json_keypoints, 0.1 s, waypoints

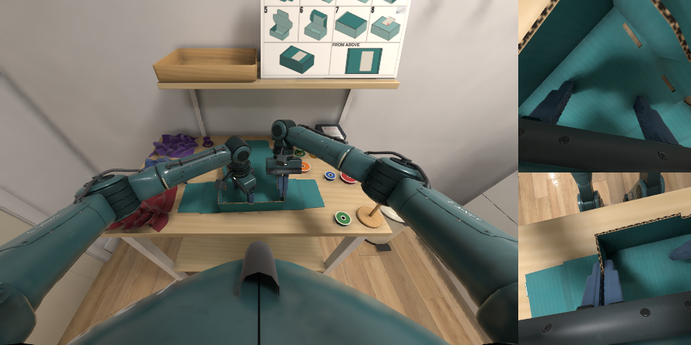R 468 -80 59, -49 -2 -87, -3 100 0, 3. L 497 59 15, 1 -1 -100, 80 60 0, 83. Base. Head 0 46. Camera 107 0 528, 70 0 -72, 0 -100 0
{"right": {"points": [526.0, -77.6, 164.1, 468.0, -91.2, 59.3, 467.3, -68.6, 59.2]}, "left": {"points": [496.0, 60.1, 134.8, 538.6, 89.9, 15.0, 456.2, 27.7, 14.7]}, "base": [0.0, 0.0, 0.000], "head": [-0.001, 0.799]}

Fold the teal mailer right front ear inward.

{"right": {"points": [528.5, -77.9, 153.6, 471.1, -92.7, 48.6, 470.4, -69.1, 48.3]}, "left": {"points": [493.6, 61.5, 122.5, 535.6, 90.9, 2.3, 451.7, 30.1, 2.7]}, "base": [0.4, 0.4, -0.001]}
